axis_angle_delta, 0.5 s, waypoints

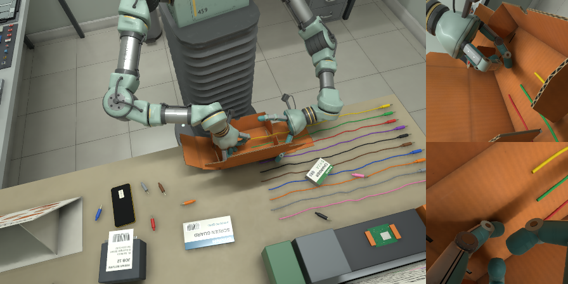R 482 -94 16, 10 28 -96, 93 31 19, 11, tips 0 2 146, 17 10 109, -17 9 108. L 494 15 77, -15 -95 -27, -84 27 -48, 142, tips 0 106 129, 88 -50 135, -93 -53 131. Base. Camera 926 -297 944, -47 13 -87, 38 92 -7

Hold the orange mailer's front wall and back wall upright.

right position: -0.6 -0.1 -1.4; rotation: -0.33 0.94 0.10 1.4; gripper: 3.2; thumb: 0.0 -3.4 1.1; index: 0.0 0.0 0.0; middle: 0.0 0.0 0.0
left position: 0.1 0.5 1.3; rotation: -0.71 -0.47 -0.52 0.5; thumb: 0.0 -0.7 0.5; index: -0.6 0.4 0.4; middle: 0.9 0.4 0.6
base: 0.0 0.0 0.0
